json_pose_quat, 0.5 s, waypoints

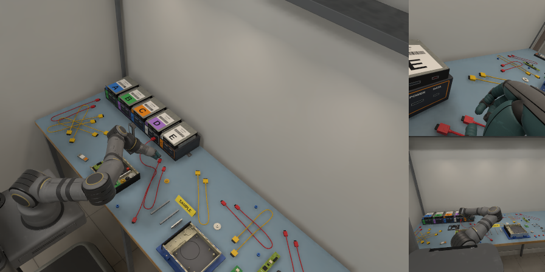R 546 -44 83, 41 15 -90, 37 -93 1, 9, tips 14 24 90, 15 54 92, 5 37 62. Base. Camera -29 -801 1203, 54 45 -72, 71 -70 10
{"arm": {"position": [0.546, -0.044, 0.083], "rotation": [0.036, -0.956, -0.185, -0.223], "gripper": 0.009, "thumb": [0.014, 0.024, 0.090], "index": [0.015, 0.054, 0.092], "middle": [0.005, 0.037, 0.062]}, "base": [0.000, 0.000, 0.000]}

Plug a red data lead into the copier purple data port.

{"arm": {"position": [0.546, -0.056, 0.050], "rotation": [0.031, -0.947, -0.200, -0.248], "index": [0.014, 0.054, 0.091]}}
